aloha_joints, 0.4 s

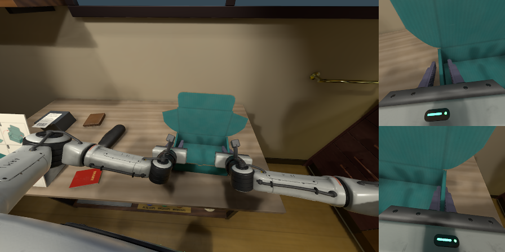R joints 63 31 -102 110 3 -74 97, 537 -82 28, 80 7 -60, 9 -100 0, 9. L joints 58 40 -100 118 -4 -83 101, 516 157 43, 83 8 -55, 9 -100 0, 38. Torso joints 376. Base. Head 12 45. Camera 149 17 547, 69 15 -71, 21 -98 0
[1.017, 0.695, -1.743, 2.066, -0.071, -1.450, 1.769, 0.30, 1.101, 0.544, -1.785, 1.921, 0.052, -1.287, 1.691, 0.07, 0.376, 0.000, 0.000, 0.000, 0.209, 0.785]

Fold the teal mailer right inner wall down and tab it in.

[1.194, 0.751, -1.567, 2.260, 0.447, -1.574, 1.609, 0.35, 1.069, 0.535, -1.807, 1.892, -0.050, -1.278, 1.734, 0.05, 0.376, 0.000, 0.000, 0.000, 0.208, 0.784]
